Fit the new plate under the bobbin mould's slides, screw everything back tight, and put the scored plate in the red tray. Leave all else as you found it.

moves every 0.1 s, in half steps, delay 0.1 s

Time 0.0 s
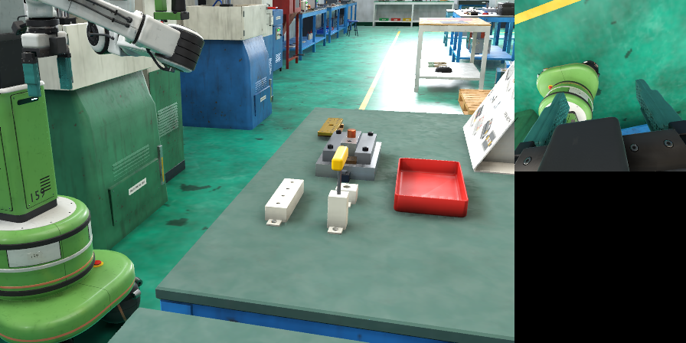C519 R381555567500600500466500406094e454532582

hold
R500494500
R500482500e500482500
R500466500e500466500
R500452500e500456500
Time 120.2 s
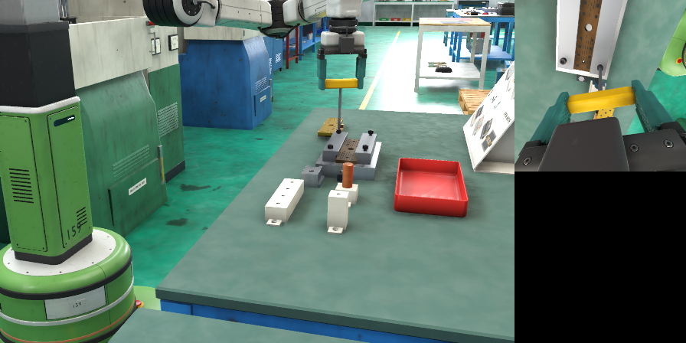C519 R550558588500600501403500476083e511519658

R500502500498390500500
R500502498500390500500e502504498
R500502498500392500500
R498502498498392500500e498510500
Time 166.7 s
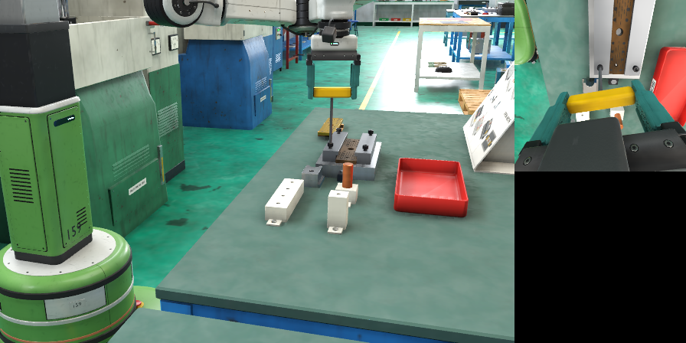C519 R541557555500600500600500496083e531515635

hold
R498490500500516500500
R498480498500530500500e502500498
R498466492500536500500e508492488
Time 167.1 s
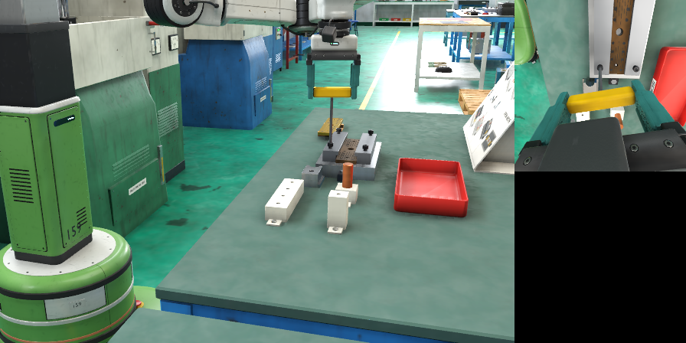C519 R541556555500600500600500493083e531515635

R498464482500538500500
R499472454500538500500e525468458
R497486426500538500500e533446437
R496498408500540500500
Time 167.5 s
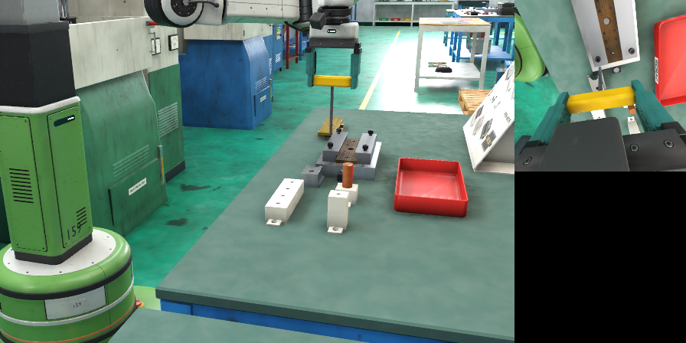C519 R541550550500600500594500466083e535512629

R496500402500538500500
R494502398500538500500
R494502398498538498500
R496504400498538498500
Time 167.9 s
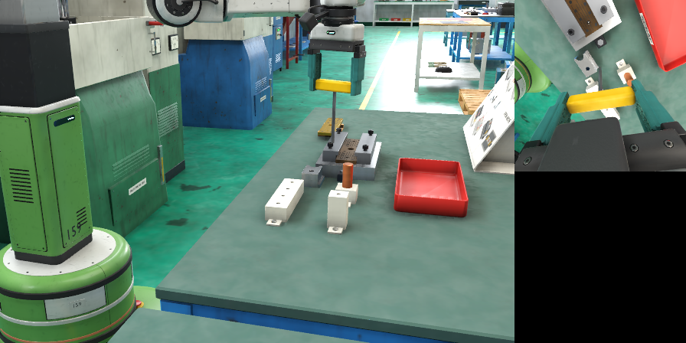C519 R539550529499600501580501440083e542507609

R496504400498540500500
R494502398500540500500
R494502398500538500500
R496502398498538500500
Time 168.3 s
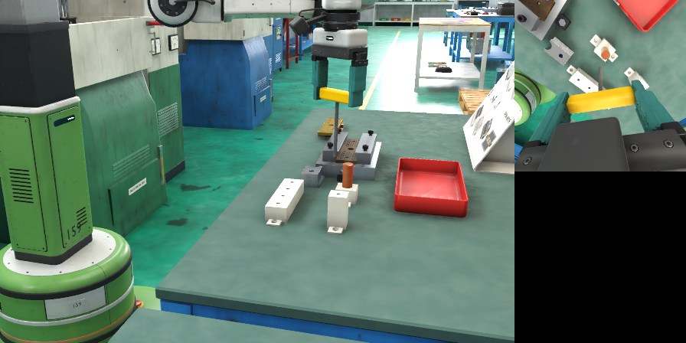C519 R538551507500600500559501419083e544507588

R496504402498538498500
R496508408498538498500
R495512420500538500500
R499524448500538500500
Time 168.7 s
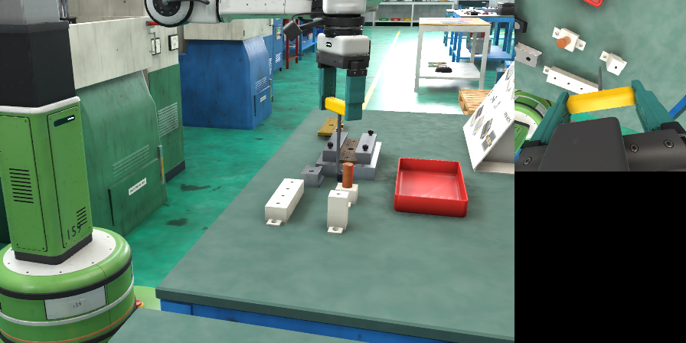C519 R537551488500600500537500407083e542507567

R500532476498542498500e496488482
R500522494498562500500e500482498
R500504500500576500500e502494502
R500500500500552500500
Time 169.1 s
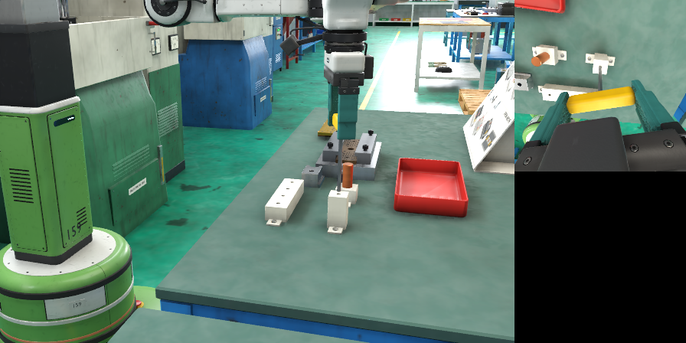C519 R537557478500600500498500400083e540505560

hold
hold
R500498500500500500500
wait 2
R500504500
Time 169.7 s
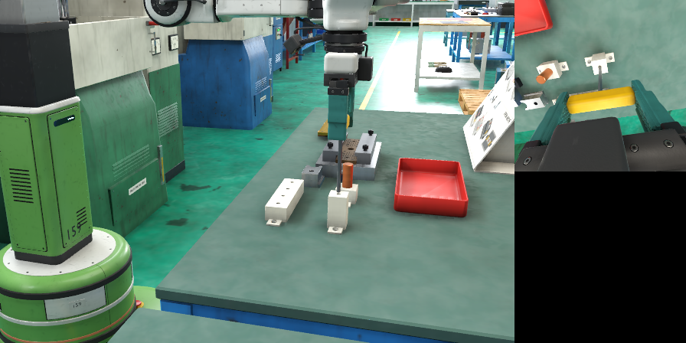C519 R537557478500600500475500403083e540506560

R500512502
R500520502
R500526500
R500536500
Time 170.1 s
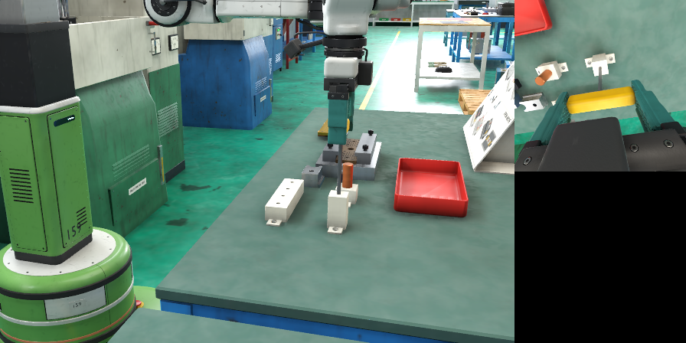C519 R537560478500600500475500403083e540507561

R500544500e500520504
R500544500e500516504
R500538500
R500522500
